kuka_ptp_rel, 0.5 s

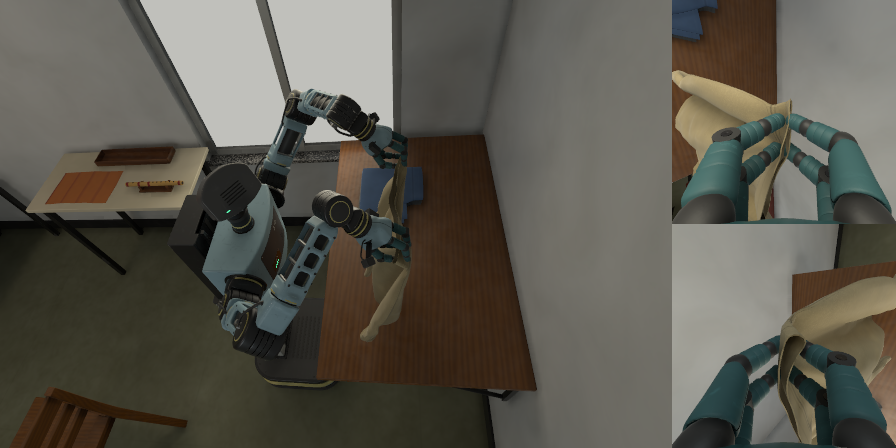R joints 143 34 -96 84 -79 92 49, 514 -153 557, 65 1 -76, -76 0 -65, 0, tips 19 -4 132, 19 12 132, -19 7 132, -19 -7 132. L joints 148 32 -102 83 -75 89 50, 512 142 556, 65 0 -76, 76 1 65, 0, tips 18 9 129, 19 -7 128, -19 -9 130, -19 5 129. Torso joints 688. Base. Camera 500 -617 1326, -16 57 -81, 99 9 -13

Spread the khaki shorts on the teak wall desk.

R: PTP_REL {A1 -12.38, A2 -3.71, A3 -6.74, A4 -6.09, A5 -14.51, A6 -21.96, A7 2.79}
L: PTP_REL {A1 -12.77, A2 -4.07, A3 -6.79, A4 -6.18, A5 -14.44, A6 -21.54, A7 3.69}
